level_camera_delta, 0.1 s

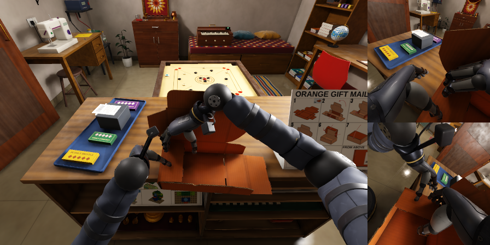R -12 430 375, 2 100 -4, -99 3 15, 79, tips 15 0 125, 21 95 126, 4 95 125, -13 93 121, -27 93 108. L -98 475 380, 48 75 47, 77 -10 -62, 96, tips 15 14 122, 21 -106 124, 4 -106 125, -13 -106 122, -28 -103 103. Base. Head 0 40. Camera 556, 0 64 77, 100 0 0

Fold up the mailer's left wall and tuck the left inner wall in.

R469511511504491502495t500502500i500496500m500496500r500497500l500499500 L499513500500501505493t487492500i500500500m500500500r500501500l500498500
